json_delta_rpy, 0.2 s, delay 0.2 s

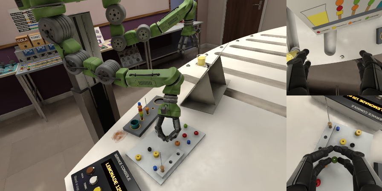R 619 -191 71, 12 -53 -84, -98 -21 -1, 0, tips 19 -8 144, 18 5 142, -18 15 146, -18 -15 146. L 448 442 241, 0 0 -100, -28 -96 0, 126, tips 18 74 147, 18 -74 147, -18 -74 147, -18 74 147. Base. Camera 881 -604 595, -55 65 -52, 80 58 -14

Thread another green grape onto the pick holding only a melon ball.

{"right": {"position": {"x": -35.6, "y": 19.0, "z": 21.2}, "grip": 0.10}, "left": {"position": {"x": -0.5, "y": 0.1, "z": 0.1}}}
